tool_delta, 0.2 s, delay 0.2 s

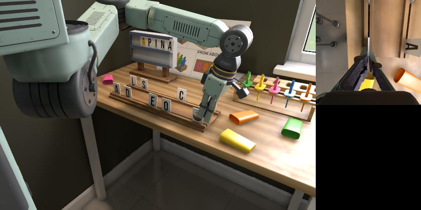R 143 369 608, -21 97 15, 59 0 80, 2. Camera 426, -1 48 88, 100 2 0

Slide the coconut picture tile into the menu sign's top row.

R506501481499499500498
